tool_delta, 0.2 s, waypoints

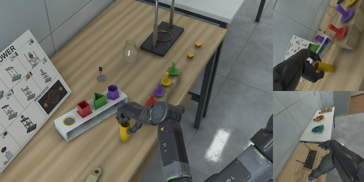R 337 599 1142, -74 62 25, 47 22 86, 96, tips 15 -12 123, 21 106 124, 4 106 125, -13 107 122, -28 104 102. L -29 967 762, -42 91 -5, 52 20 -83, 31, tips 16 -23 124, 23 -69 125, 6 -70 125, -10 -40 64, -21 -39 57. Base. Camera 1800, 1 72 69, 100 -1 0

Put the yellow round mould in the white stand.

R500500500500500500500 L498499496500500500485t501485496i499508498m500509497r500500497l501499498 B500500500
